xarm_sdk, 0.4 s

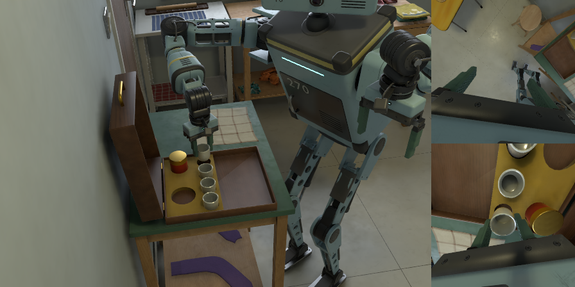R 433 -184 75, -1 0 -100, 99 -11 0, 48. L 354 416 405, 0 0 -100, 0 -100 0, 110. Base. Camera 1104 803 998, -47 -64 -60, -78 63 -6
right.set_servo_cartesian([432.6, -183.6, 75.0, -179.7, 0.3, 83.6])
right.set_gripper_position(373)
left.set_servo_cartesian([353.6, 415.9, 404.6, -180.0, -0.1, 0.1])
left.set_gripper_position(850)
base.move(0.0, 0.0, 0.0)

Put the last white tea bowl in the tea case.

right.set_servo_cartesian([433.7, -185.1, 44.7, -179.7, 0.3, 83.7])
right.set_gripper_position(328)
left.set_servo_cartesian([353.7, 416.0, 404.3, -180.0, 0.0, 0.0])
base.move(-0.1, 0.1, 0.0)
